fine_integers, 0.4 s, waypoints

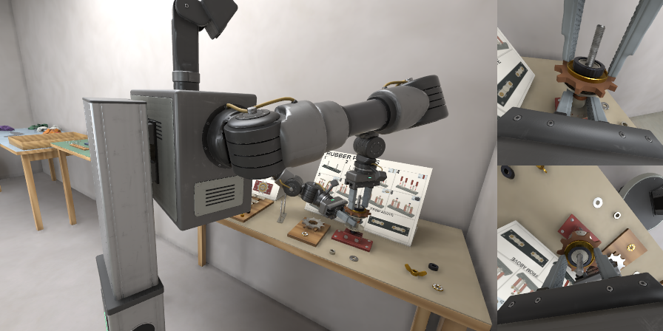R 588 -197 146, 0 0 -100, -96 27 0, 51. L 589 -197 82, 0 -98 -18, -100 0 0, 24. Base. Camera -195 -588 488, 58 77 -27, 80 -59 5
58820,-19680,14590,-19005,25015,-46,5085,58885,-19686,8228,13354,-13410,11180,2377,0,0,0

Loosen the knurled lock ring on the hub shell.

58899,-19684,14564,-8873,30143,-57,5084,58892,-19646,8241,13359,-13374,11192,1178,1,0,-2
